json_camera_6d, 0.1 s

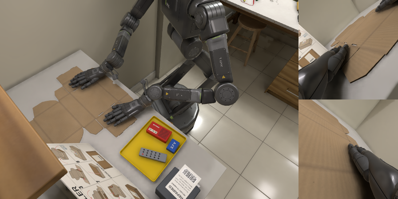R -330 -66 1130, -33 64 70, -89 5 -46, 32, tips 55 104 74, 27 145 95, 5 157 98, -17 147 95, -40 123 85. L -126 93 1018, -32 65 69, 86 -10 49, 32, tips 55 -104 74, 25 -145 95, 4 -156 98, -18 -147 95, -40 -123 85. Base. Camera 1664, 1 -58 -81
{"right": {"position": [-0.330, -0.066, 1.130], "rotation": [0.329, 0.767, -0.551, -0.886, 0.050, -0.461], "gripper": 0.032, "thumb": [0.055, 0.104, 0.074], "index": [0.027, 0.145, 0.095], "middle": [0.005, 0.157, 0.098], "ring": [-0.017, 0.147, 0.095], "little": [-0.040, 0.123, 0.085]}, "left": {"position": [-0.126, 0.093, 1.018], "rotation": [-0.388, -0.752, 0.532, 0.864, -0.097, 0.494], "gripper": 0.032, "thumb": [0.055, -0.104, 0.074], "index": [0.025, -0.145, 0.095], "middle": [0.004, -0.156, 0.098], "ring": [-0.018, -0.147, 0.095], "little": [-0.040, -0.123, 0.085]}, "base": [0.000, 0.000, 0.000]}

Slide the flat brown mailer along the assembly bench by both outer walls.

{"right": {"position": [-0.317, -0.082, 1.151], "rotation": [0.328, 0.769, -0.548, -0.895, 0.068, -0.441], "gripper": 0.017, "thumb": [0.055, 0.104, 0.074], "index": [0.027, 0.141, 0.098], "middle": [0.005, 0.153, 0.102], "ring": [-0.018, 0.144, 0.097], "little": [-0.040, 0.123, 0.085]}, "left": {"position": [-0.110, 0.076, 1.039], "rotation": [-0.395, -0.751, 0.529, 0.870, -0.121, 0.478], "gripper": 0.017, "thumb": [0.056, -0.103, 0.074], "index": [0.027, -0.141, 0.098], "middle": [0.004, -0.152, 0.103], "ring": [-0.018, -0.145, 0.098], "little": [-0.040, -0.123, 0.085]}, "base": [0.000, 0.000, 0.000]}
